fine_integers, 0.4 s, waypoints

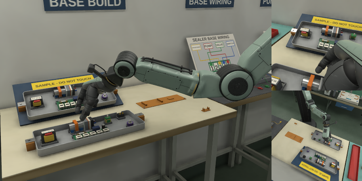R 780 351 86, 26 42 -87, 87 -49 3, 31, tips 20 21 148, 20 91 150, 8 52 89, -14 48 79. Base. Camera 140 917 439, 54 -78 -31, -82 -57 -2
77965,35124,8638,-24331,-14320,-6703,3139,1951,2105,14838,1961,9074,14981,781,5232,8887,-1351,4814,7897,0,0,0

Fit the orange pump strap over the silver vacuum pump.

77579,34851,10080,-24265,-14293,-6859,4316,1950,1181,14839,1962,10014,14981,764,5251,8920,-1367,4857,7963,-5,3,-2
